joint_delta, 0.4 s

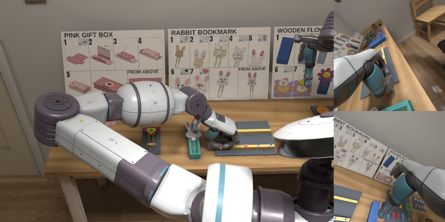R joints 137 38 -75 115 71 -97 73, 704 -51 293, 0 0 -100, 100 0 0, 119, tips 21 -14 152, 30 130 154, 6 130 155. L joints -29 110 53 129 107 -40 -30, 554 200 19, 0 0 -100, -25 97 -1, 0, tips 24 -44 133, 27 -71 135, 9 -55 85. Torso joints 291. Base. Camera -373 231 1049, 72 13 -68, 17 -99 -1

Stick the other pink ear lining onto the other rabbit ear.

L502499500500501497500500t501496499i501504498m500500497
